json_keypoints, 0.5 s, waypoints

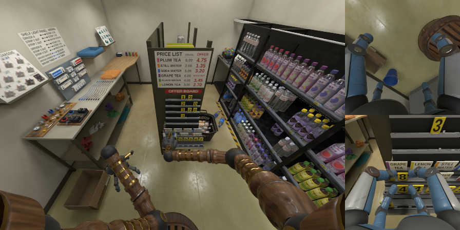R 765 22 100, 91 0 -42, -30 -70 -65, 51, tips 0 -35 179, 35 0 179, 0 35 179, -33 -1 178. L 445 355 98, 0 0 -100, 0 -100 0, 195, tips 0 110 179, 110 0 179, 0 -110 179, -110 0 179. Base. Head 0 43. Camera 119 0 973, 73 0 -68, 0 -100 0
{"right": {"points": [656.4, 22.6, 149.9, 776.0, 47.4, 122.6, 754.8, -2.5, 76.6], "thumb": [0.0, -35.3, 178.8], "index": [35.3, 0.0, 178.5], "middle": [-0.2, 35.4, 178.9], "ring": [-33.4, -1.4, 178.4]}, "left": {"points": [444.8, 354.9, 218.3, 444.6, 247.3, 98.2, 444.6, 462.7, 98.4], "thumb": [0.0, 109.7, 178.8], "index": [109.8, 0.0, 178.8], "middle": [0.0, -109.8, 178.8], "ring": [-109.8, 0.0, 178.8]}, "base": [0.0, 0.0, 0.000], "head": [-0.001, 0.749]}

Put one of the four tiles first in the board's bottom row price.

{"right": {"points": [657.4, 22.4, 145.8, 773.1, 38.2, 109.9, 759.3, 5.6, 80.4], "thumb": [0.0, -29.0, 176.9], "index": [25.6, 0.0, 175.0], "middle": [0.1, 24.8, 174.8], "ring": [-25.5, 0.3, 175.2]}, "left": {"points": [444.7, 354.8, 218.3, 444.6, 247.2, 98.2, 444.6, 462.6, 98.4]}, "base": [-0.1, -0.1, 0.000], "head": [-0.002, 0.750]}
